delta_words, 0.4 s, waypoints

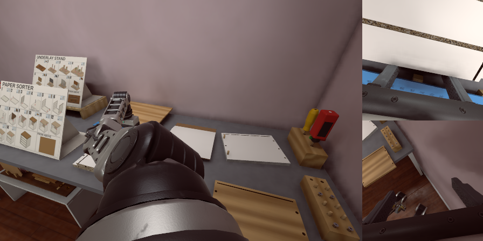R 307 145 -169, 35 83 44, 78 0 -63, 110. L -256 465 620, 0 100 0, -96 0 29, 80. Base. Head 80 31. Camera 1240, 0 51 86, 100 0 0

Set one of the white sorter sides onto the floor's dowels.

R right 0 L left 10 near 32 tipaway 0 B500500500
